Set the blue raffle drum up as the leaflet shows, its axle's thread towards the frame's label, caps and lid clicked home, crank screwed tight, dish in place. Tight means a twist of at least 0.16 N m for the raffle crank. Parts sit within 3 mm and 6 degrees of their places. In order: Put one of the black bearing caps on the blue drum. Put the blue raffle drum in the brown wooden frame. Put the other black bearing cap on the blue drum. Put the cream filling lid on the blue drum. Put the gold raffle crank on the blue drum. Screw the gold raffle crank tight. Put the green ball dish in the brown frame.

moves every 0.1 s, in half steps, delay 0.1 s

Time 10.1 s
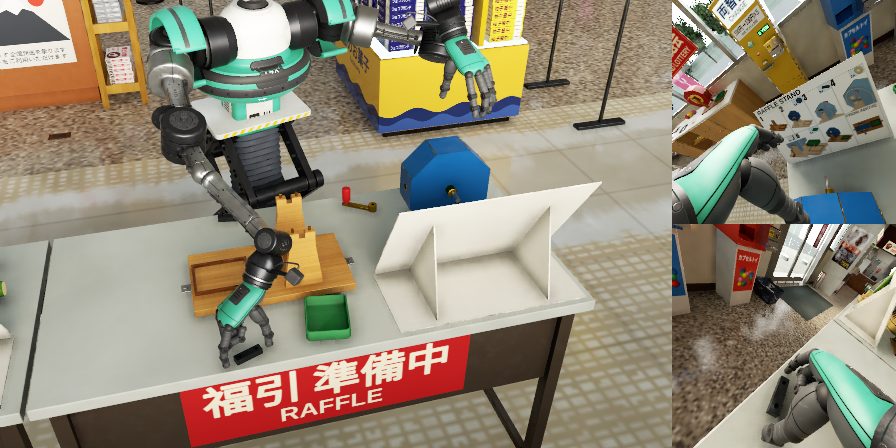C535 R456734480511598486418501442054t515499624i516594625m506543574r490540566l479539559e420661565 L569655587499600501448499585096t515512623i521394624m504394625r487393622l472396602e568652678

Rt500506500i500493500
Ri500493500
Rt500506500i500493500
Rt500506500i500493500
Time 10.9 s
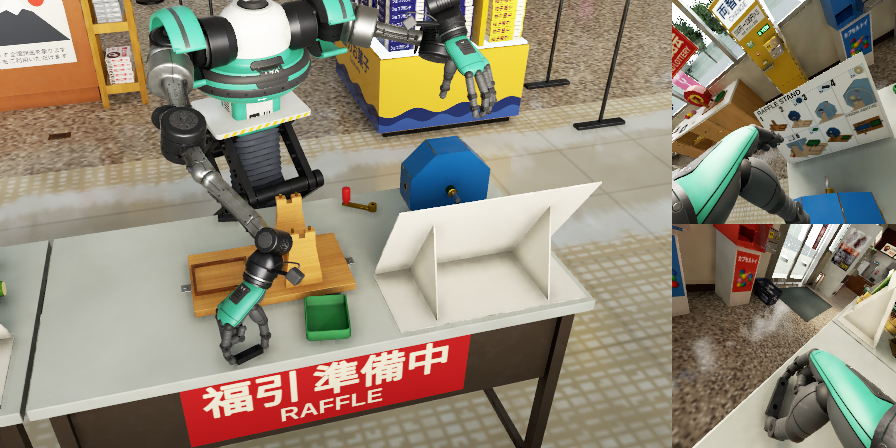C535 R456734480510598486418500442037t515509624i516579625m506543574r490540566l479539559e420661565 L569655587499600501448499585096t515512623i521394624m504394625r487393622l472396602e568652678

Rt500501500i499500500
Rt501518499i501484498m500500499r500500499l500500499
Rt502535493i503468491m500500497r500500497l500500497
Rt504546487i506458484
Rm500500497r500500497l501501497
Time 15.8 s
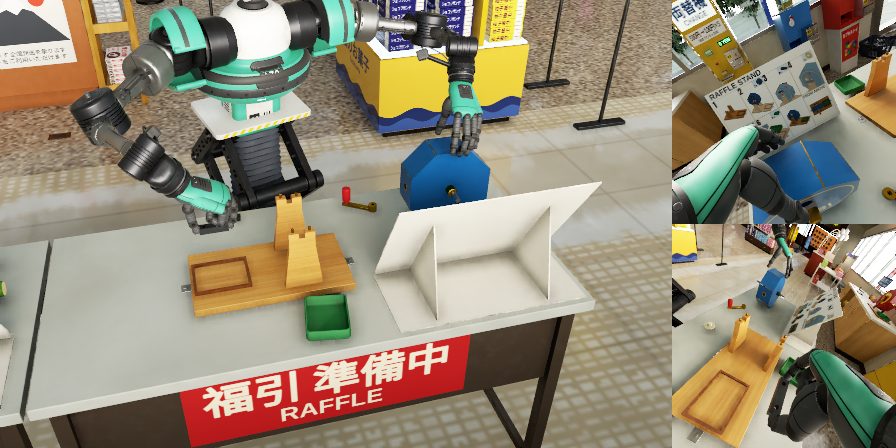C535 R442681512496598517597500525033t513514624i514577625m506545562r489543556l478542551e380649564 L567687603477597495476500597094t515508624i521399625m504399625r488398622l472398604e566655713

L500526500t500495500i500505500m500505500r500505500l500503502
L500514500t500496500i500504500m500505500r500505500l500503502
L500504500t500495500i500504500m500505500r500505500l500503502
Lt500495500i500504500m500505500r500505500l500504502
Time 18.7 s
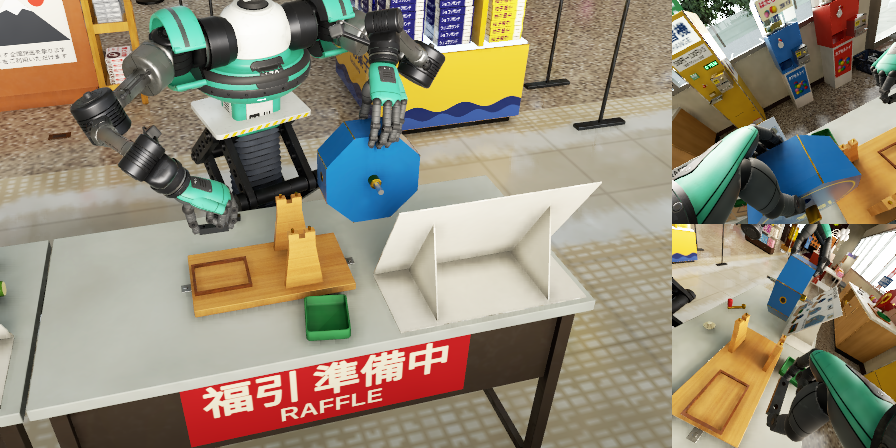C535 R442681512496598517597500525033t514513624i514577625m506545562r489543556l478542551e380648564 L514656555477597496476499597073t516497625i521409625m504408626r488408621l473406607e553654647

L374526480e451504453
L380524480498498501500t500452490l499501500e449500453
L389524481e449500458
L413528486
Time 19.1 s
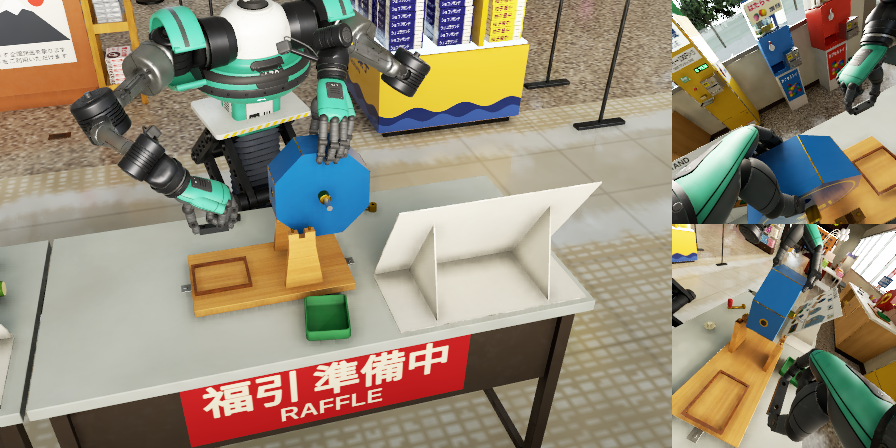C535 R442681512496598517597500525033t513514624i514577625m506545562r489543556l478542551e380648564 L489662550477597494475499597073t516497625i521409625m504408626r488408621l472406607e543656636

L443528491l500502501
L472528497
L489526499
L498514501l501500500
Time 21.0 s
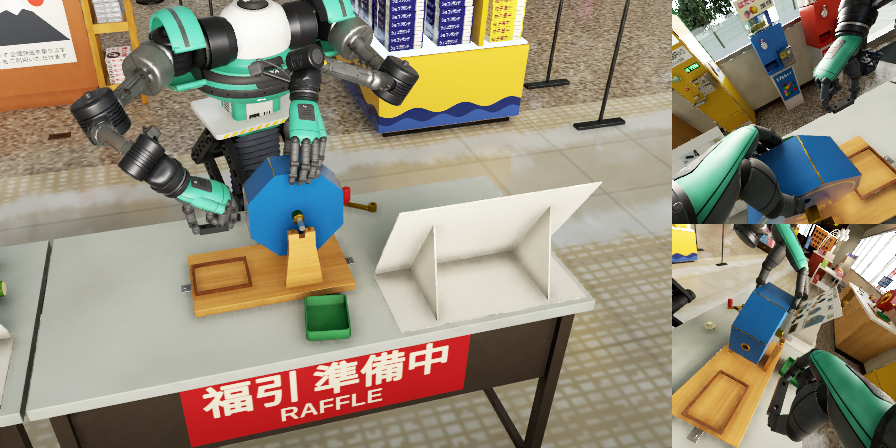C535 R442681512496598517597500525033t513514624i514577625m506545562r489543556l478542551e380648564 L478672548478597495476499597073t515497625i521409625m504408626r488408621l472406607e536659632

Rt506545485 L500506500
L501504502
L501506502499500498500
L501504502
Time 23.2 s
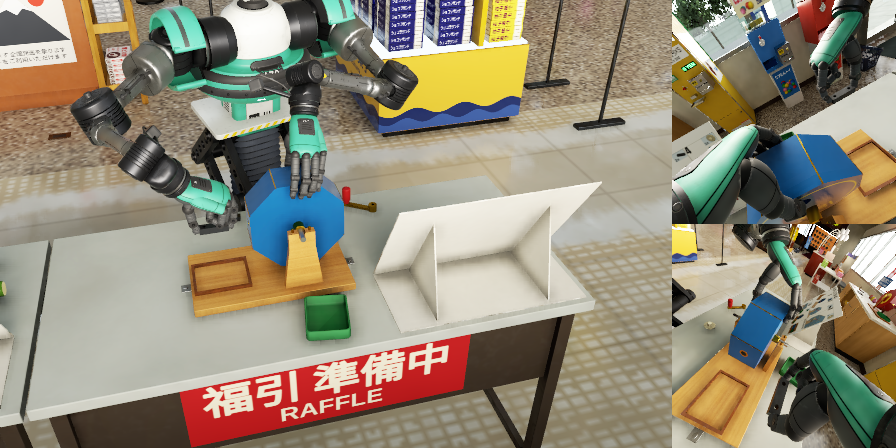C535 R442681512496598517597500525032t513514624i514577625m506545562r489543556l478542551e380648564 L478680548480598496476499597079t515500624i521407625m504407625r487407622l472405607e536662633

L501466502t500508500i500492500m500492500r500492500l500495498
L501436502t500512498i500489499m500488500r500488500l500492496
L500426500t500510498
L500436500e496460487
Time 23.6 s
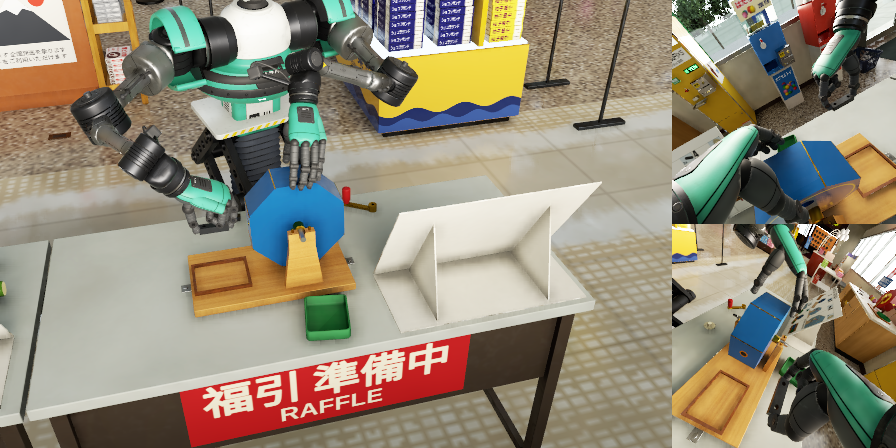C535 R442680512496598517597500525032t513514624i514577625m506545562r489543556l478542551e380648564 L478671548479598496476499597096t515509624i521396625m504397626r487396622l472398604e535660632

L498460501
hold
hold
hold
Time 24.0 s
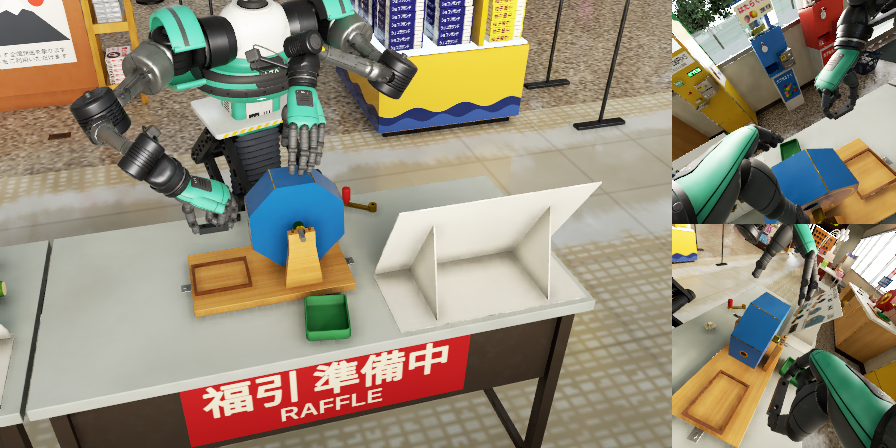C535 R442681512496598517597500525032t513514624i514577625m506545562r489543556l478542551e380648564 L478664548479598496476499597096t515512623i521394624m504394625r487393621l472396602e535654630

hold
hold
hold
L500500500
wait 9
Rt506544485
R507500502 L502498506500504500500
R540506506 L514490537501522502500
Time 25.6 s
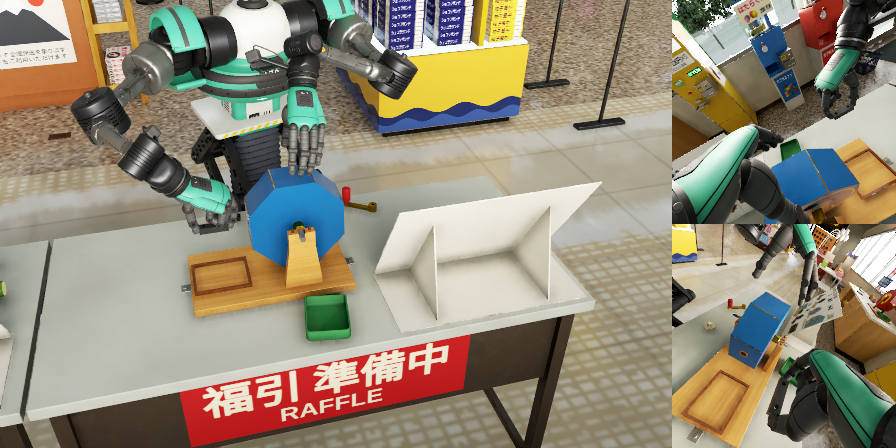C535 R442680512496598517597500525033t514514624i514577625m506545562r489543556l478542551e380648564 L478664548479598496477499597096t515512623i521394624m504394625r487393621l472396602e535654630

R580512512 L528482573501544502500
R614516516 L540478603501560502500
R628516518 L542482617503568501500
R626518518 L542488623503572501500
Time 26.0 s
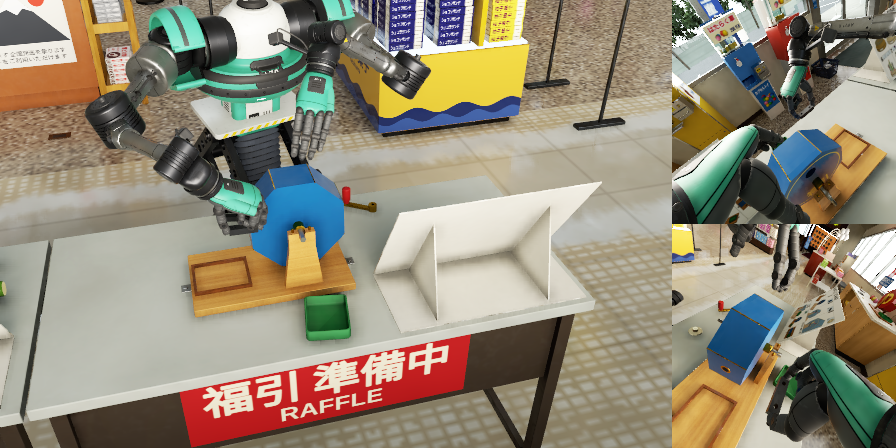C535 R459683515496598518597500525032t515514624i514578625m506545562r489543556l478542551e388650562 L483661564478598503509499600096t515512623i521394624m504394625r487393621l472396602e544658638

R615518517497500499500 L539500622503574501500
R590518517 L534532605503574501500
R567514518t503544486i508454482 L528566586505574503500
R544514519 L522596567505574503500
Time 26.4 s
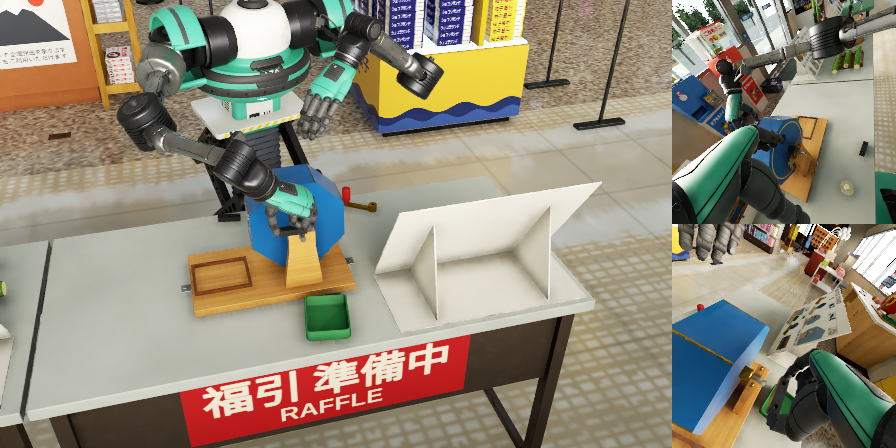C535 R481687518496598517597500525032t515514624i514578625m506545562r489543556l478542551e404650561 L491664587482597514557499582096t515512623i521394624m504394625r487393621l472396602e554665653

R529512518 L517612553504574501500
R514506510 L513616546503570501500
L512606542503564501500
L510586537503552501500
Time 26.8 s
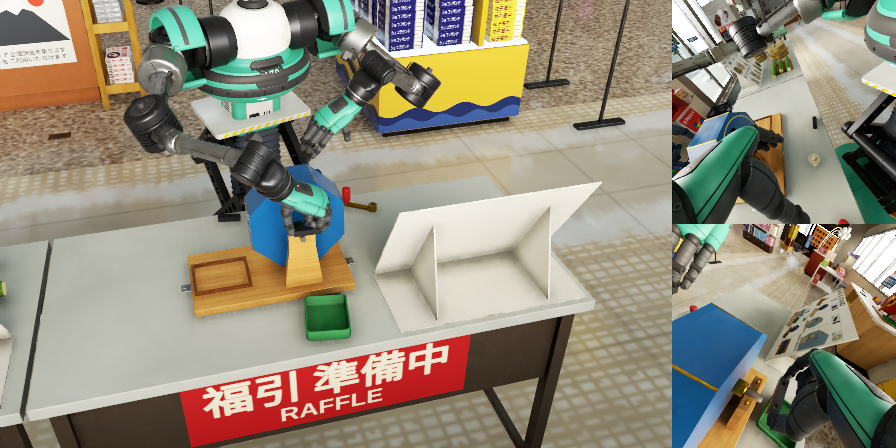C535 R486689521496599517597500525032t515514624i514578625m506545562r489543556l478542551e407652561 L495687598490597523590499544096t515512623i521394624m504394625r487393621l472396602e554675663

L509564529503540501500
L506546519501528502500
L504532513500520500500
L501518508
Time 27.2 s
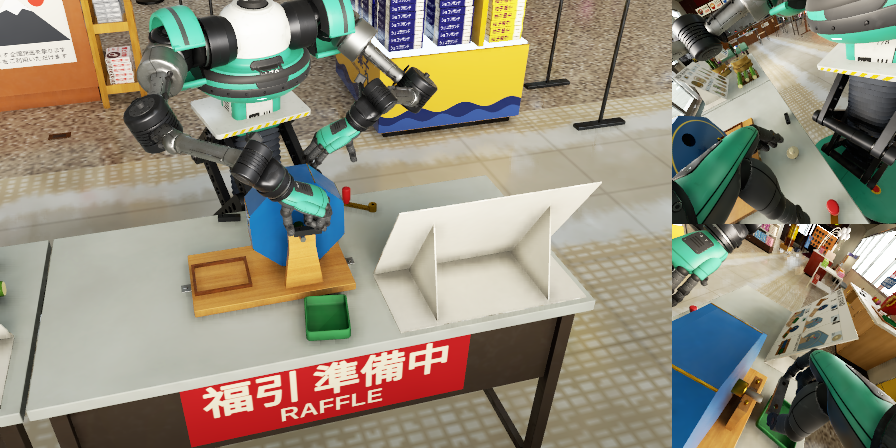C535 R486689521496599517597500525032t515514624i514578625m506545562r489543556l478542551e407652561 L496699604495597525598500519096t515512623i521394624m504394625r487393621l472396602e553680666

hold
L500498500500500500500
hold
Rt502544485
hold
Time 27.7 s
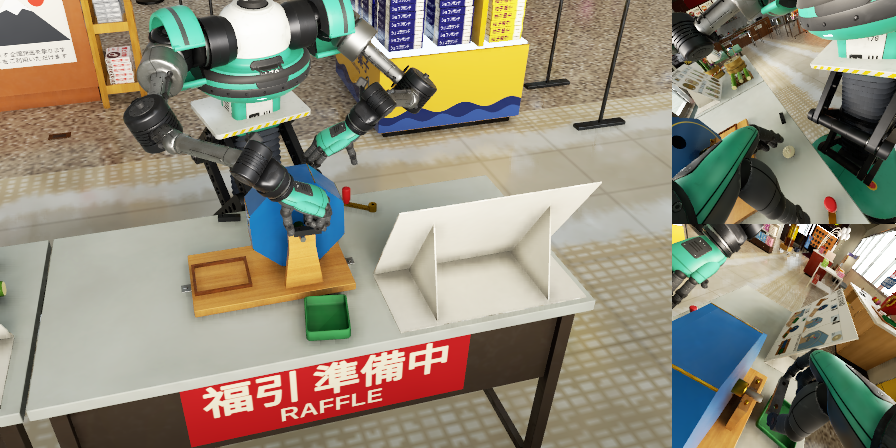C535 R486689521496599517597500525032t515514624i514578625m506545562r489543556l478542551e407652561 L497701605496597526599500516096t515512623i521394624m504394625r487393621l472396602e552680666

hold
hold
hold
hold
hold
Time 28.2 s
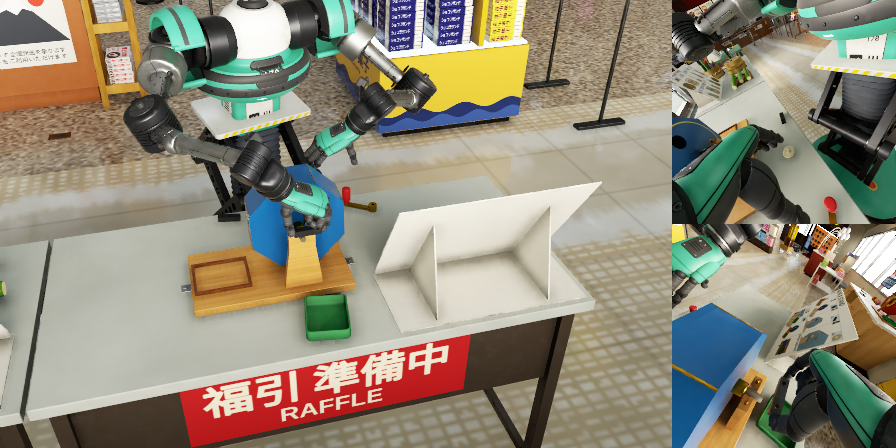C535 R486689521496599517597500525032t512514624i514578625m506545562r489543556l478542551e407652561 L497701605496597526599500516096t515512623i521394624m504394625r487393621l472396602e552680666

hold
hold
hold
hold
Rt506543486
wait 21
R494500519
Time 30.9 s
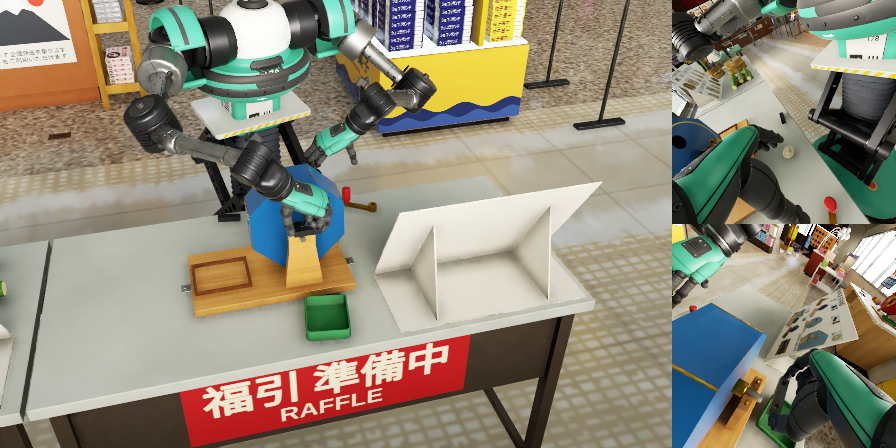C535 R486689521496599517597500525032t513514624i514578625m506545562r489543556l478542551e407652561 L497701605496597526599500516096t515512623i521394624m504394625r487393621l472396602e552680666

R487500538t506544485
R483500543501498497500
R485500538
R490508526
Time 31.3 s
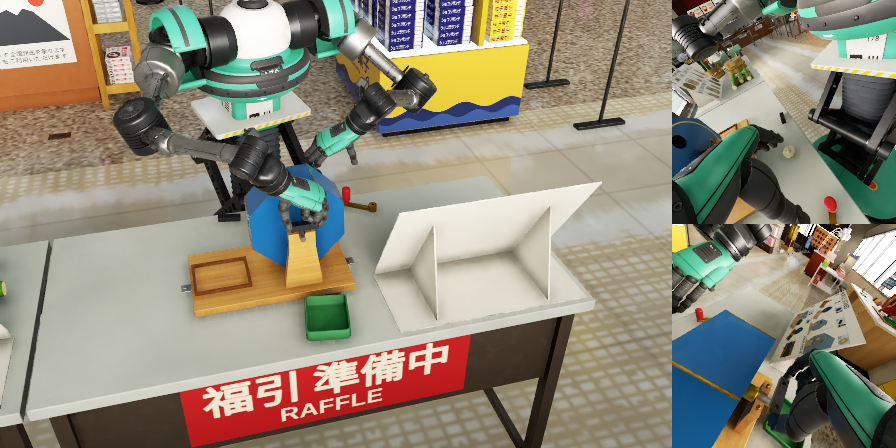C535 R484689527496599517597499526032t514514624i514578625m506545562r489543556l478542551e400654561 L497701604496597526599500516096t515512623i521394624m504394625r487393621l472396602e552680666

R494512514 L500500500
R497514505
R501510502
R501508502
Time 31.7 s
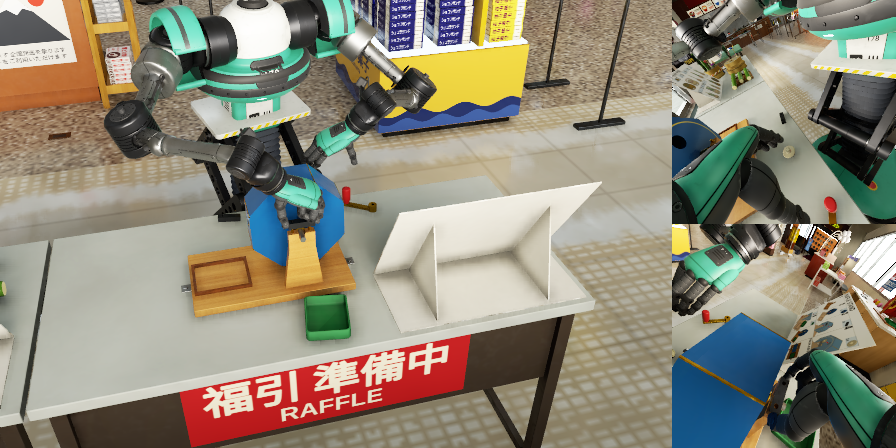C535 R483691530497598517597499526032t514514624i514578625m506545562r489543556l478542551e396655562 L497701604496597526599500516096t515512623i521394624m504394625r487393621l472396602e552680666

R501508502
R500510500
R500512500
R500514500
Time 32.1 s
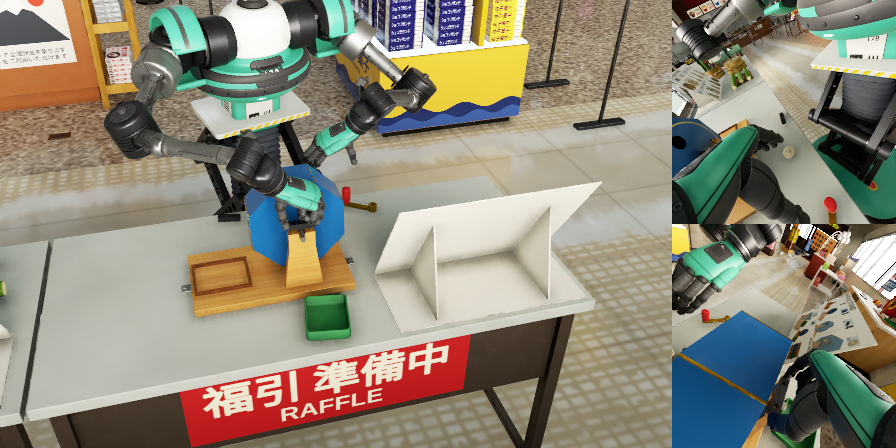C535 R483692530497599517597498526032t514514624i514578625m506545562r489543556l478542551e396656562 L496701605496597526599500516096t515512623i521394624m504394625r487393621l472396602e552680666

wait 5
R498512501
R501510502
R501508502
R500506500t503544485
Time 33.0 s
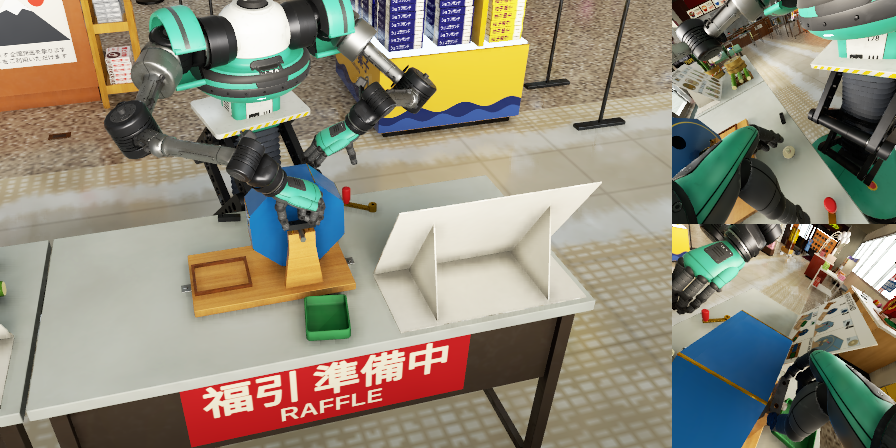C535 R483692530497599517597498526032t515514624i514578625m506545562r489543556l478542551e396656562 L497701605496597526599500516096t515512623i521394624m504394625r487393621l472396602e552680666

R501504497
hold
R500504500
R496502499
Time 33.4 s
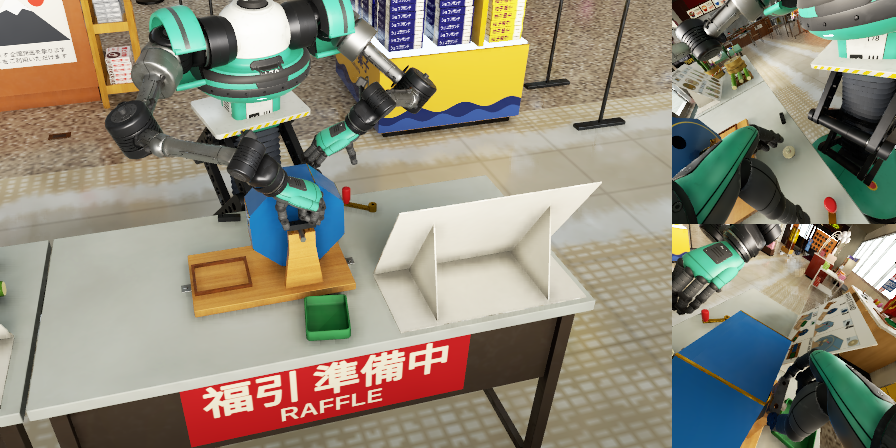C535 R483692530497598517597499526032t515514624i514578625m506545562r489543556l478542551e397655562 L497701605496597526599500516096t515512623i521394624m504394625r487393621l472396602e552680666

hold
R496500501
hold
R499502503
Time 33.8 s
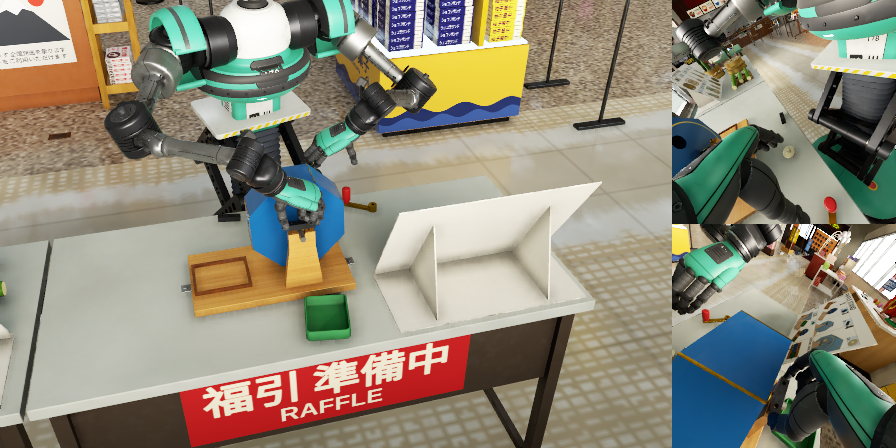C535 R482692530497598517597499526032t514514624i514578625m506545562r489543556l478542551e396655562 L497701605496597526599500516096t515512623i521394624m504394625r487393621l472396602e552680666

R499504503
R500506500
R500506500
R501508502
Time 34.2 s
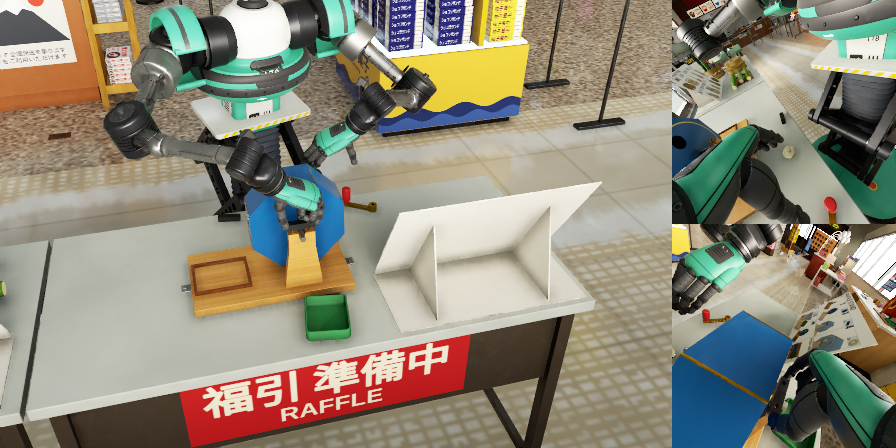C535 R482692531497598517597498526032t513514624i514578625m506545562r489543556l478542551e396656562 L497701605496597526599500516096t515512623i521394624m504394625r487393621l472396602e552680666

R501506502
R501504502
R503504501
R505502503
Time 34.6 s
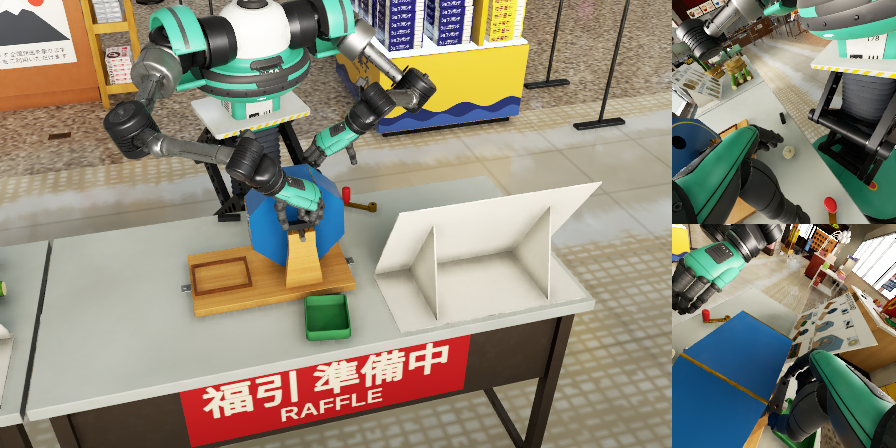C535 R482692531497598517597499526032t513514624i514578625m506545562r489543556l478542551e396656562 L496701605496597526599500516096t515512623i521394624m504394625r487393621l472396602e552680666

R505500503
R504502501
R504500499
R501500497
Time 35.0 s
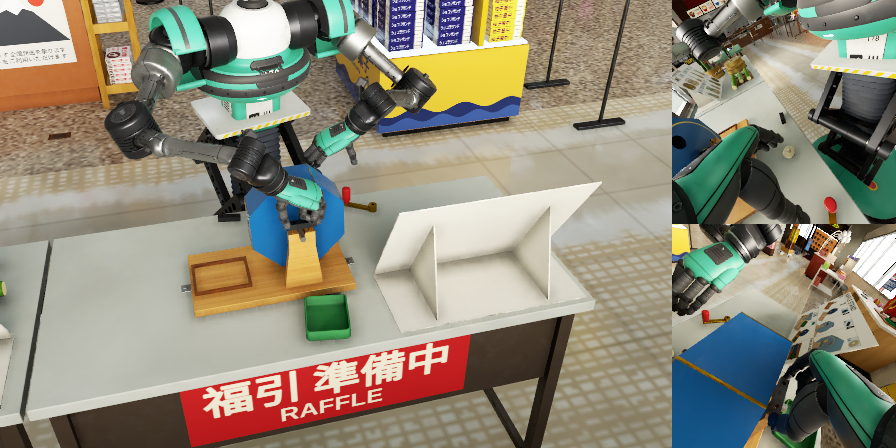C535 R483692531497598517597499526032t513514624i514578625m506545562r489543556l478542551e396656562 L497701605496597526599500516096t515512623i521394624m504394625r487393621l472396602e552680666

R499502496
R497504497
hold
R497506499
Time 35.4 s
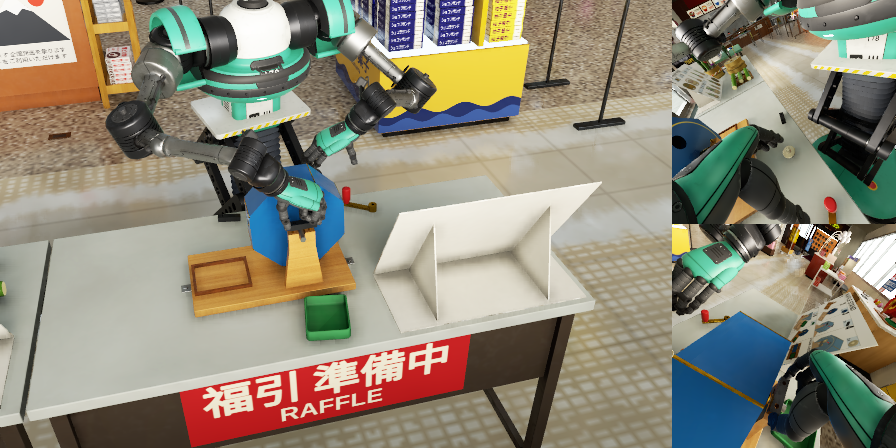C535 R483692530497598517596498526032t514515624i514578625m506545562r489543556l478542551e397655562 L497701605496597526599500516096t515512623i521394624m504394625r487393621l472396602e552680666

hold
R497508499
hold
R497504497
R496504495
hold
R497502497
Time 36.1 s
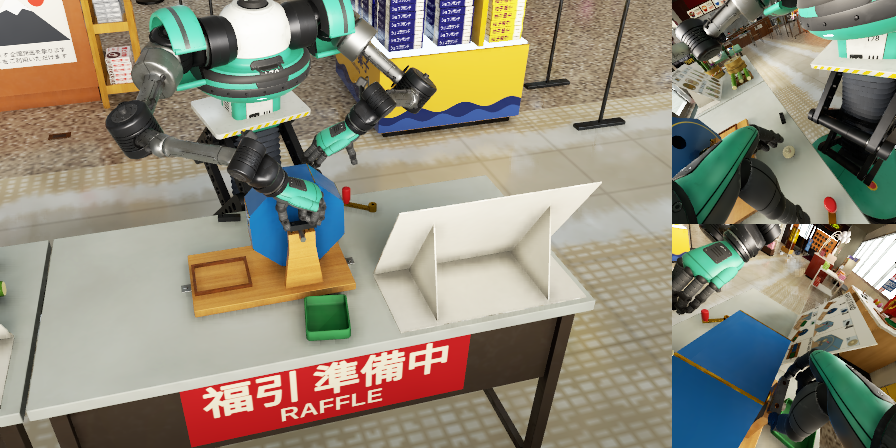C535 R483692530497598517597498526032t514515624i514579625m506545562r489543556l478542551e397655562 L497701605496597526599500516096t515512623i521394624m504394625r487393621l472396602e552680666

hold
R496500499
hold
hold
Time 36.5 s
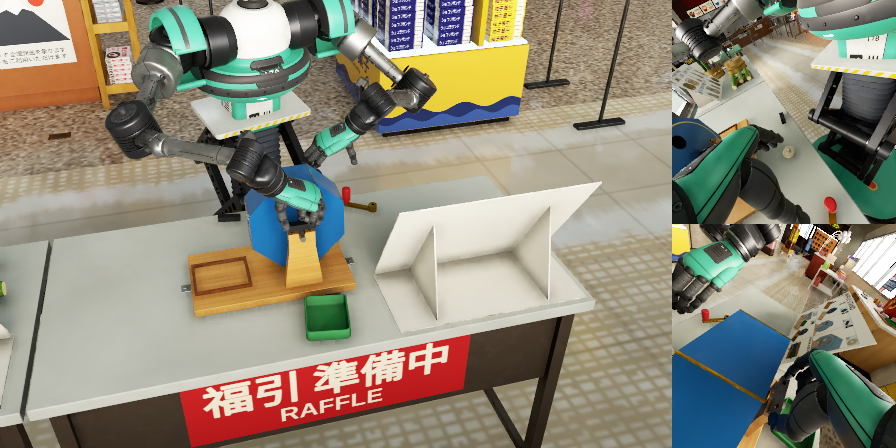C535 R482692530497598517597499526032t514515624i514579625m506545562r489543556l478542551e396655562 L497701605496597526599500516096t515512623i521394624m504394625r487393621l472396602e552680666

R499504503
hold
R500504500
R501504497
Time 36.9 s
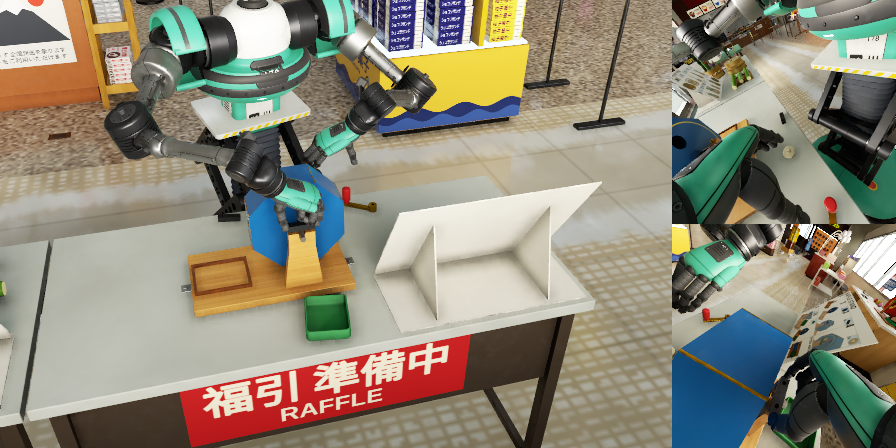C535 R482693530497598517597499526032t514515624i514579625m506545562r489543556l478542551e396656562 L497701605496597526599500516096t515512623i521394624m504394625r487393621l472396602e552680666

R500506500
R500508500499502498500
R500510500501502497500
R500512500
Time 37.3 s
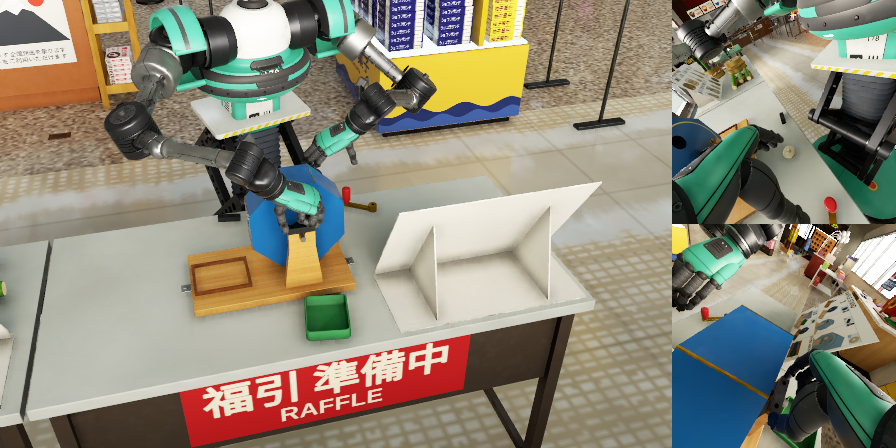C535 R482694530498598517597498525032t514515624i514579625m506545562r489543556l478542551e396656562 L497701605496597526599500516096t515512623i521394624m504394625r487393621l472396602e552680666

R500516500501500497500
R500518500
R500518500
R500518500
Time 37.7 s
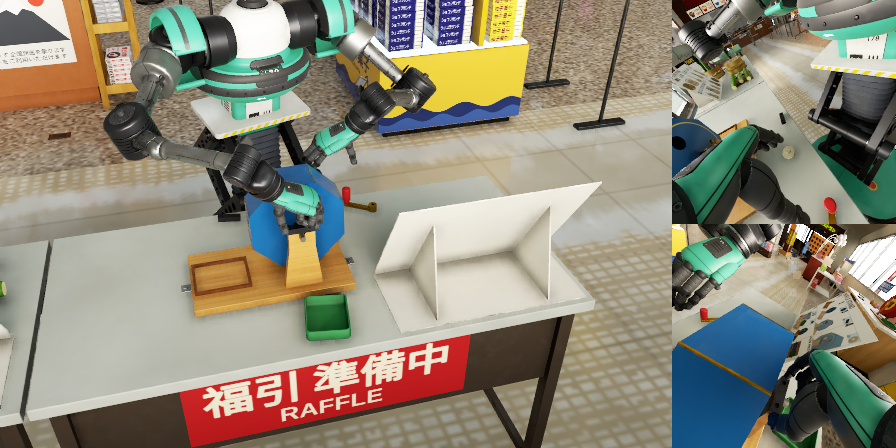C535 R482694530499598518597496525032t514515624i514579625m506545562r489543556l478542551e395657563 L496701605496597526599500516096t515512623i521394624m504394625r487393621l472396602e552680666

R500520500501500502500
R500520500501500504500
R500520500500500506500t505544485
R500522500500500506500
R501502497500500500500
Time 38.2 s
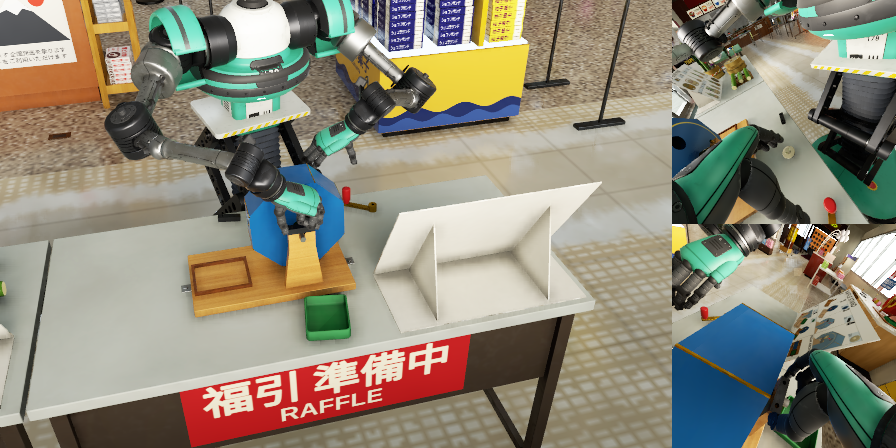C535 R482694530497598517597499525032t514515624i514579625m506545562r489543556l478542551e396656562 L496701605496597526599500516096t515512623i521394624m504394625r487393621l472396602e552680666

hold
hold
hold
hold
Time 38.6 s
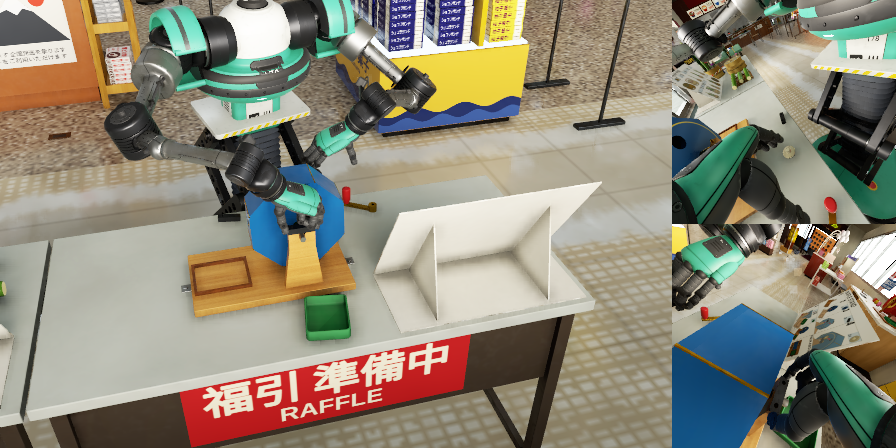C535 R482694530497598517597498525032t515515624i514579625m506545562r489543556l478542551e396656562 L497701605496597526599500516096t515512623i521394624m504394625r487393621l472396602e552680666

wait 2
R501502497t503536490i506462488
R501500497t501514498i502485498
R500500500t499500500i498500500
R499498504t497499500i495501500
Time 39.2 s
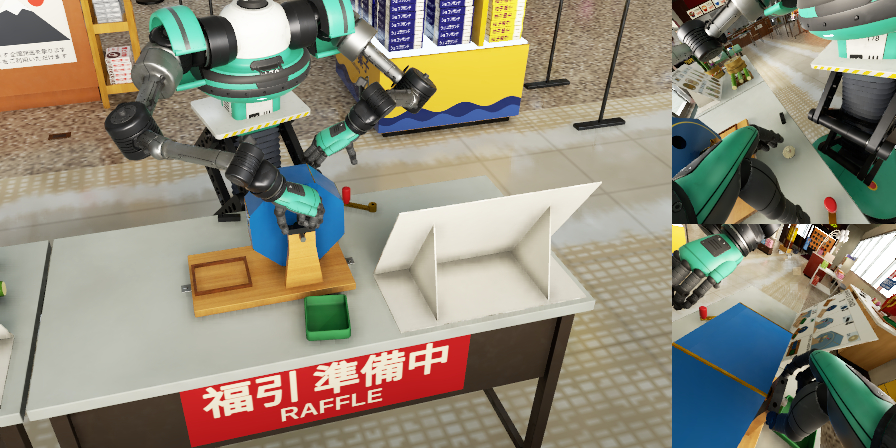C535 R482694529497598517597498525033t517514624i520579625m506545562r489543556l478542551e396656562 L497701604496597526599500516096t515512623i521394624m504394625r487393621l472396602e552680666

Rt498499500i498502500
R500496500t499499500i499502500
Rt500496500i499505500m500500501r500500501l500499501
R499492498t500491500i500510500m500499505r500498503l501498503
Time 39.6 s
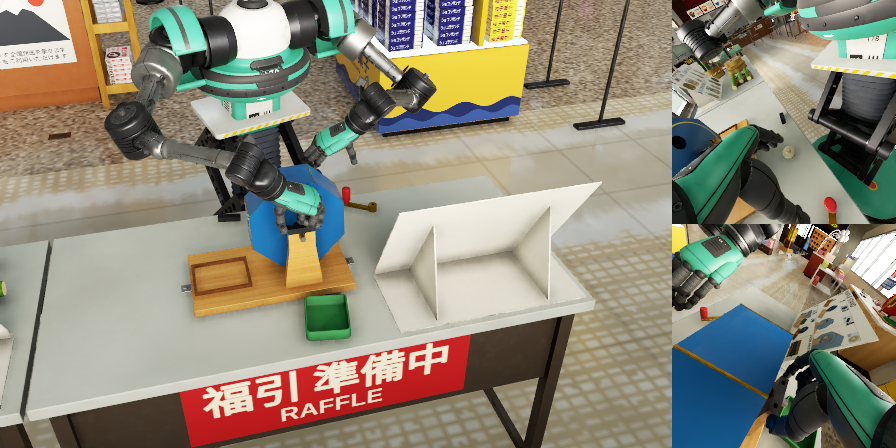C535 R482694530497598517597498525037t515511624i515581625m506545562r489543556l478542551e396656562 L497701605496597526599500516096t515512623i521394624m504394625r487393621l472396602e552680666

R502468493t500488500i500514500m500498507l501498506
R503442484i501510500m500498507r500498506l501499503
R497434465i501504500m500499507l501498503
R484442451i501499500m500500505r500500504l501498503
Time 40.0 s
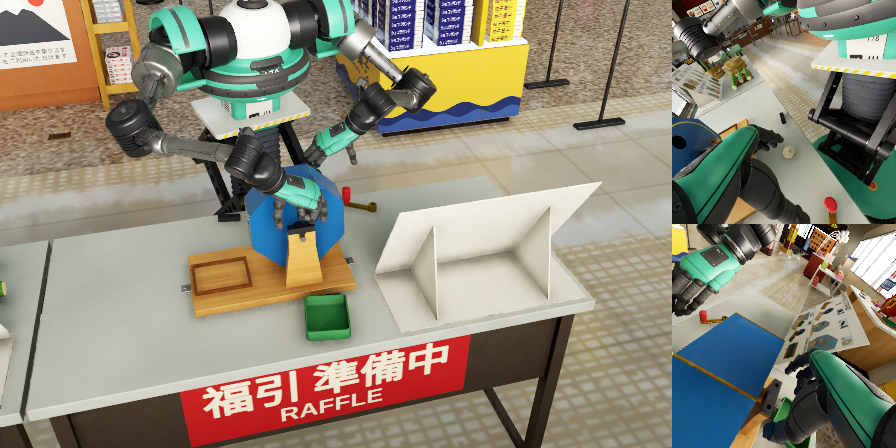C535 R483688528497598517597498525053t515501624i514595625m506543569r490541560l478540555e398654562 L497701604496597526599500516096t515512623i521394624m504394625r487393621l472396602e552680666

R456456453r500501503l501499504
R429468464t501501500r500500502
R414476469r500500502 L498500501
R413476471
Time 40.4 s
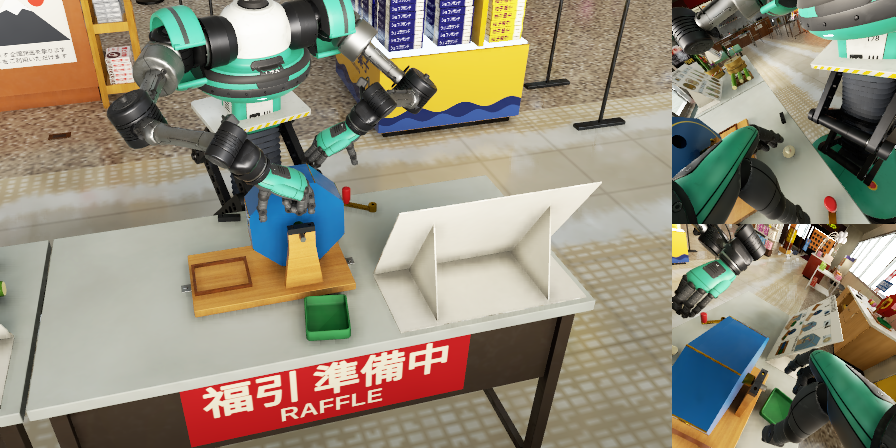C535 R475678519497598517597498525055t515499624i515594625m506543574r490541565l479539559e398648561 L497701604496597526599500516096t515512623i521394624m504394625r487393621l472396602e552680666

R414476473
R418476474
R427478475501500502500
R441482479
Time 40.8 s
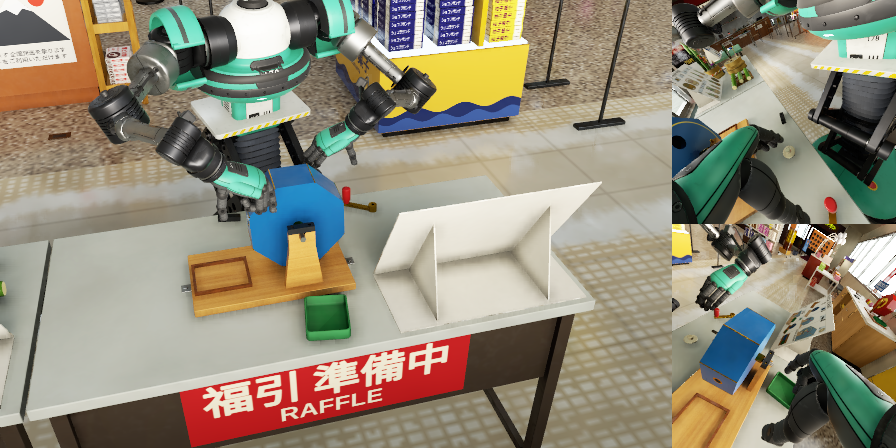C535 R457673513498599517597498525054t515500624i515594625m506543574r490541566l479539560e390646562 L497701605496597526599500516096t515512623i521394624m504394625r487393621l472396602e552680666

R465490488
hold
hold
hold
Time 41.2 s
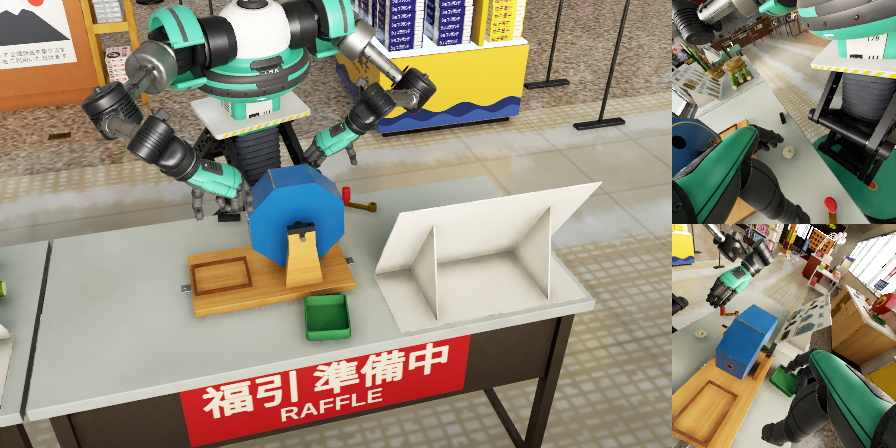C535 R448671510497598517597498525054t515500624i515594625m506543574r490541566l479539560e387644562 L496701605496597526599500516096t515512623i521394624m504394625r487393621l472396602e552680666

hold
hold
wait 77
Lm500502500
Li498500500m500519498r500510502l500502501
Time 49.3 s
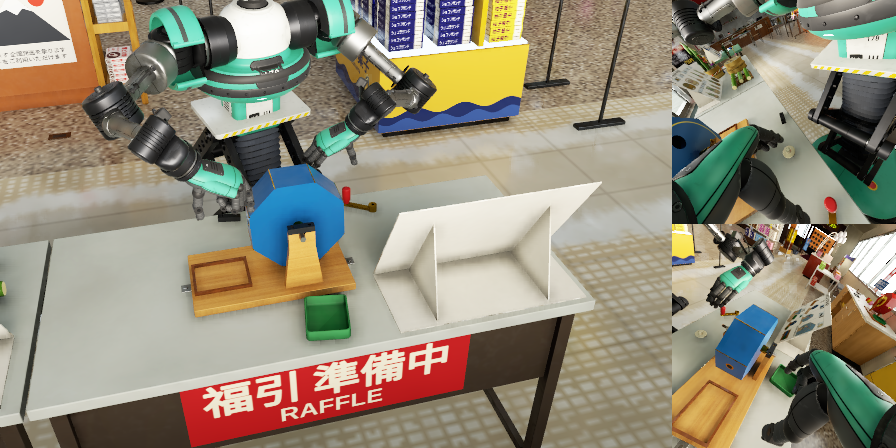C535 R449671510497598517597499525054t515500624i515594625m506543574r490541566l479539560e387644562 L497701604496597526599500516096t515512623i521394624m504394625r487393621l472396602e552680666

Li496500500m501548484r500542495l501523507
Li495500499m502558459r502564468l505554496
Lm502541453r503554449l507562469
Lm501517466r502526454l505540451
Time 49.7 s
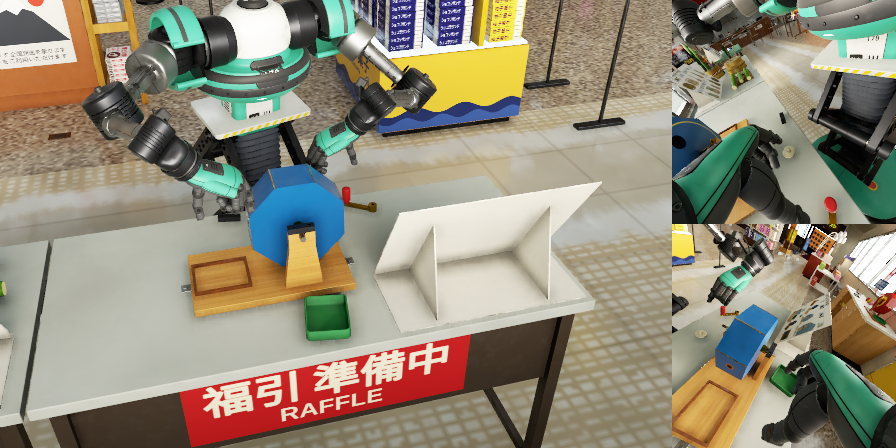C535 R449671510497598517597499525054t515500624i515594625m506543574r490541566l479539560e387644562 L497701604496597526599500516075t515512623i517395624m505449599r488448606l475435607e552680666

Li499499500m501503486r501505475l501512463
Lm500501495r500500493l500499483
Lr500500498l501500496
Lr500499496l501500497
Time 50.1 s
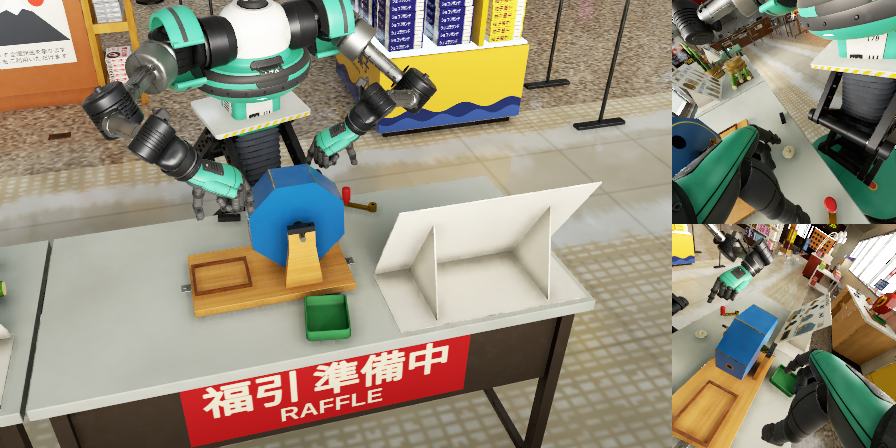C535 R449671510497598517597499525054t515500624i515594625m506543574r490541566l479539560e387644562 L497701604496597526599500516072t515512623i515394623m506456575r490461570l478461562e552680666

Lr500499497
Lr500500498 B497497499
Lr500500499 B491492498
B483485496
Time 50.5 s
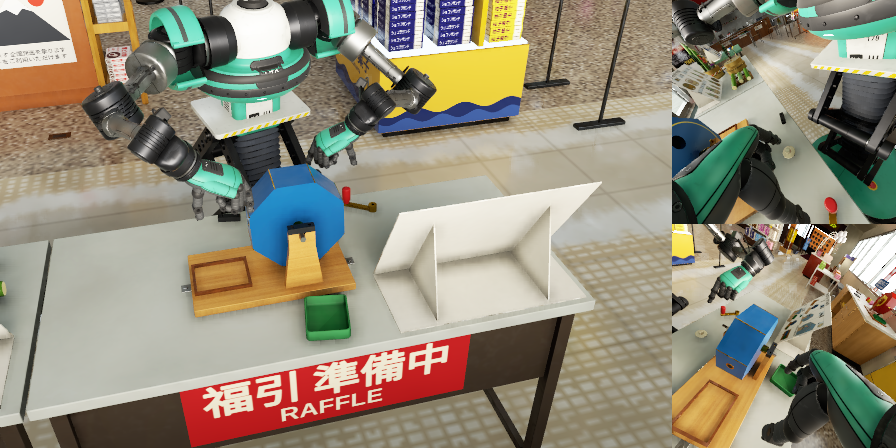C535 R448671510497598517597499525054t515500624i515594625m506543574r490541566l479539560e387644562 L496701605496597526599500516072t515512623i515394624m506456574r490460567l479461560e552680666

B477480494
B472474492
B467470491
B463467491
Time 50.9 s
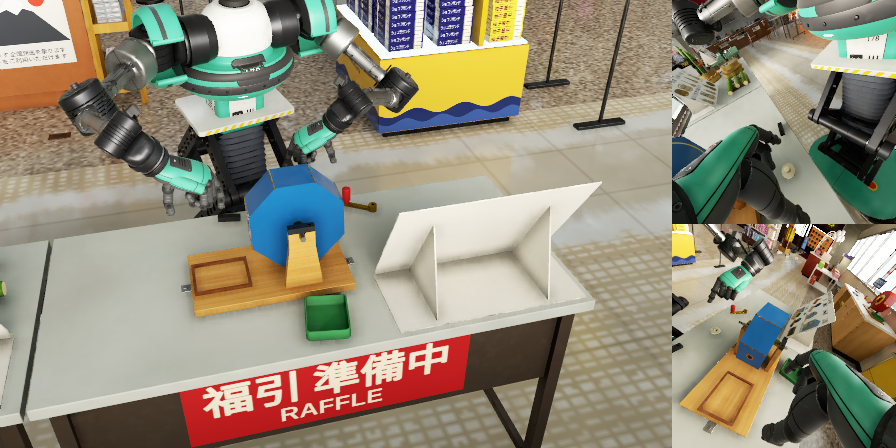C535 R431671515497598517597499523054t515500624i515594625m506543574r490541566l479539560e374644566 L481701608496597526599500514072t515512623i515394624m506456574r490460566l479461560e540680667

B460466490
B459464490
B459463489
B460464490
